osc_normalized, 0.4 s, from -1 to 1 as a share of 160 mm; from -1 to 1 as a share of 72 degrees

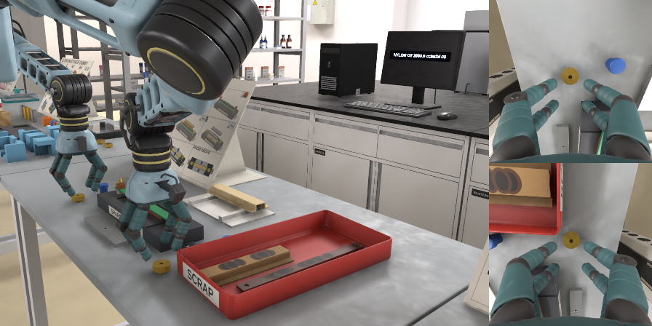R 276 -194 893, 0 0 -100, -100 1 0, 37, tips 19 -27 131, 19 27 131, -19 26 131, -19 -26 131. L 284 187 893, 0 0 -100, 100 -1 0, 36, tips 18 26 131, 19 -26 131, -19 -26 131, -19 26 131. Base. Camera -53 -843 1232, 60 75 -27, 78 -62 0

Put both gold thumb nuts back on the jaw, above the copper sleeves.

[-0.006, 0.003, -0.004, 0.000, 0.000, 0.000, 0.34, 0.000, 0.000, 0.000, 0.000, 0.000, 0.000, 0.000, 0.000, 0.000, 0.000, 0.000, 0.000, 0.002, 0.002, -0.004, 0.000, 0.000, 0.000, 0.34, 0.000, 0.000, 0.000, 0.000, 0.000, 0.000, 0.000, 0.000, 0.000, 0.000, 0.000, 0.000, 0.000, 0.000, 0.000]
